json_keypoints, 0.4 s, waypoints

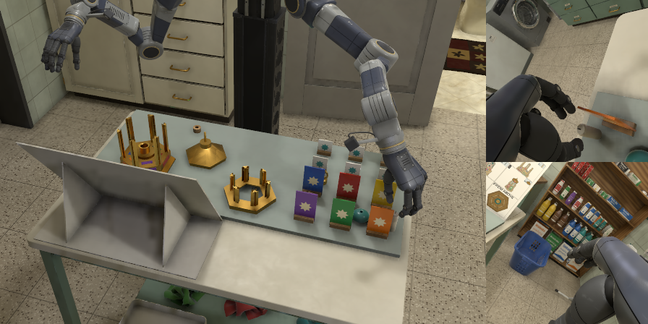R 421 -430 1004, 42 4 -90, 90 9 43, 96, tips 15 -12 123, 21 106 124, 4 106 125, -13 107 122, -28 104 102. L 597 599 936, -5 4 -100, -61 -79 0, 34, tips 15 -22 124, 24 -71 126, 7 -72 126, -10 -40 66, -21 -39 59. Base. Camera 1598 583 1813, -73 -27 -63, -35 94 1
{"right": {"points": [369.6, -435.4, 1112.7, 368.4, -435.3, 979.5, 472.8, -424.9, 1029.0], "thumb": [15.0, -12.1, 123.1], "index": [21.1, 105.6, 124.2], "middle": [4.0, 106.3, 125.3], "ring": [-12.5, 106.7, 121.6], "little": [-28.1, 104.4, 102.2]}, "left": {"points": [603.3, 594.1, 1055.6, 580.6, 578.0, 935.8, 613.7, 620.6, 935.9], "thumb": [15.0, -22.4, 124.1], "index": [23.8, -71.0, 125.6], "middle": [6.7, -71.7, 125.8], "ring": [-10.2, -40.0, 65.8], "little": [-21.4, -39.0, 59.3]}, "base": [0.0, 0.0, 0.000]}

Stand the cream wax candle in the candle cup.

{"right": {"points": [369.8, -435.6, 1112.7, 368.6, -435.3, 979.4, 472.9, -425.0, 1028.9]}, "left": {"points": [602.2, 593.9, 1024.9, 585.4, 585.4, 905.1, 607.1, 612.9, 905.2], "thumb": [15.0, -29.9, 125.1], "index": [23.8, -62.5, 125.6], "middle": [6.7, -63.2, 125.8], "ring": [-10.3, -40.9, 65.3], "little": [-21.0, -39.1, 59.3]}, "base": [0.3, -0.2, 0.000]}
